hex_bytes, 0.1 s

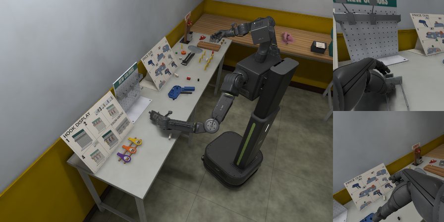R 353 751 1511, -79 54 -30, -30 7 95, 81, tips 13 -10 103, 18 89 104, 3 90 105, -11 90 102, -24 88 86. L -72 1137 1112, 10 74 66, 86 27 -43, 31, tips 13 -31 104, 18 -74 106, 3 -75 105, -7 -28 56, -17 -29 51. Base. Camera 1154, 0 70 71, 100 0 0

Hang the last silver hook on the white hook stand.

8008008008008008000008008008008008008008008008008008008008008008008008008008008008009C7800800800800800800800800800800800800800800800800800800
